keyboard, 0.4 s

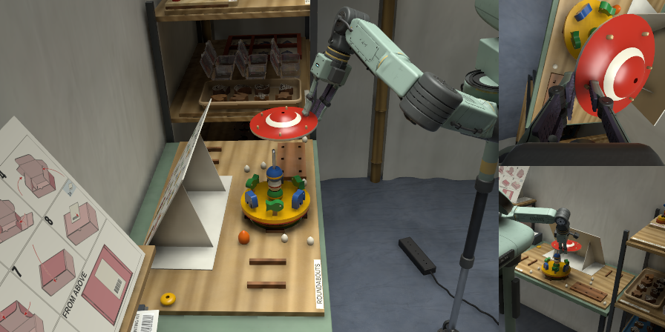R 133 642 1307, -41 90 -13, -87 -43 -26, 21. Base. Camera 916, -3 53 85, 100 6 0

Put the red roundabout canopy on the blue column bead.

> a26 f17 s54 q8 j1 x9
